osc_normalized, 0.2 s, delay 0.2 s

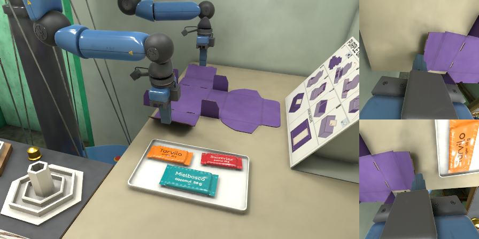R 474 -220 55, 6 11 -99, -3 -99 -11, 0. L 488 283 54, 5 -11 -99, -3 -99 11, 0. Base. Camera 675 -865 483, -20 82 -54, 96 26 4

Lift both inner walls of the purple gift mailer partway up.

[-0.004, -0.086, 0.014, 0.163, -0.014, 0.001, 1.00, 0.003, 0.081, 0.016, -0.155, -0.003, 0.000, 1.00, 0.000, 0.000, 0.000]
